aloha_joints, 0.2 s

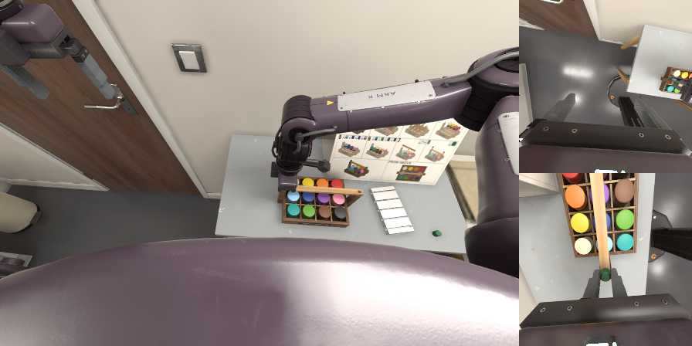R joints 90 26 -112 110 -69 -7 86, 387 -75 141, 0 0 -100, -100 7 0, 19. L joints -10 139 23 108 -78 47 128, 421 334 472, 0 0 -100, 0 -100 0, 110. Torso joints 885. Base. Head 0 62. Camera 120 2 727, 47 0 -88, 0 -100 0
[-0.167, 2.424, 0.394, 1.893, -1.353, 0.825, 2.241, 1.00, 1.576, 0.457, -1.961, 1.916, -1.198, -0.130, 1.503, 0.17, 0.885, 0.000, 0.000, 0.000, 0.000, 1.083]

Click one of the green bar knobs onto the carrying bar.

[-0.171, 2.426, 0.394, 1.889, -1.352, 0.825, 2.240, 1.00, 1.564, 0.453, -1.969, 1.905, -1.188, -0.141, 1.496, 0.00, 0.885, 0.000, 0.000, 0.000, 0.002, 1.081]
